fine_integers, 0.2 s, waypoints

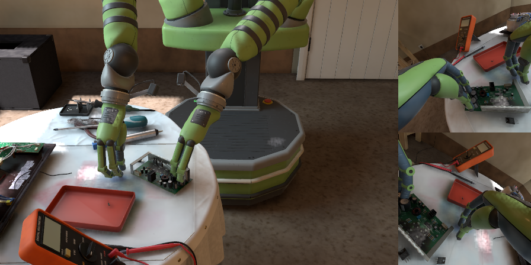R 820 -278 24, -2 2 -100, 97 -26 -2, 11, tips 15 28 147, 23 54 144, 6 54 144. L 844 -126 41, 3 -24 -97, -98 20 -8, 24, tips 15 -20 147, 24 -56 146, 6 -61 143. Camera 1600 -34 604, -85 -6 -52, -6 100 -2
82026,-27776,2408,-24696,-18980,29,1124,1513,2775,14654,2330,5391,14382,574,5409,14397,84364,-12594,4112,18809,-23399,3154,2392,1489,-1954,14682,2446,-5570,14631,646,-6122,14311

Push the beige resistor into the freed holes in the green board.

82027,-27796,1608,-24744,-19034,40,1084,1436,2775,14654,2332,5354,14376,572,5414,14393,84366,-12614,3712,18829,-23363,3083,848,2125,-5789,14370,1725,-2384,12897,643,-4829,13720
